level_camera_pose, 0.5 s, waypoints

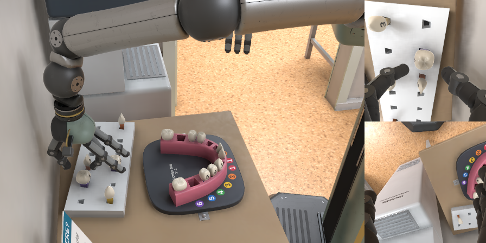R 153 519 1007, 0 100 0, -12 0 -99, 126, tips 0 -75 145, 23 74 147, 0 74 147, -23 74 147. L -223 694 698, 0 100 1, -100 0 -1, 41, tips 0 30 145, 23 -97 134, 0 -29 147, -23 -102 129. Camera 790, 1 63 78, 100 -2 0
R538630502500600500488500401126t500500500i500500500m500500500r500500500 L444673425500600501400500499041t500500500i500500500m500500500r500500500

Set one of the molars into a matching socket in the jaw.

L445678425499600501400499499041t500501500i500494495r500501500
